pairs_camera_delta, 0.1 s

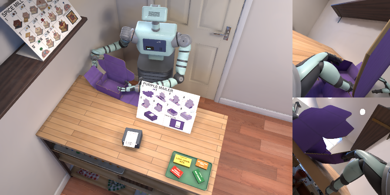R -444 -228 2110, 2 100 -3, -1 -3 -100, 81, tips 13 -10 103, 17 88 105, 3 90 105. L -195 -103 1961, -77 -42 48, 64 -55 54, 74, tips 17 5 104, 18 -82 105, 3 -81 105. Base. Camera 2446, -3 -62 -79

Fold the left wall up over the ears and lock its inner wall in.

R: position x=+15 y=-7 z=-32 rotation rx=+5.4 ry=-3.8 rz=-4.9 thumb thumb_x=+0 thumb_y=+1 thumb_z=+0 index index_x=+0 index_y=+1 index_z=+0 middle middle_x=+0 middle_y=+0 middle_z=+1 | L: position x=+0 y=+4 z=+6 rotation rx=-0.1 ry=-0.3 rz=+0.3 grip=-1 thumb thumb_x=-17 thumb_y=-1 thumb_z=-2 index index_x=+0 index_y=+0 index_z=+0 middle middle_x=-2 middle_y=+2 middle_z=+1 | base forward=+0 left=+0 turn_left=+0.0
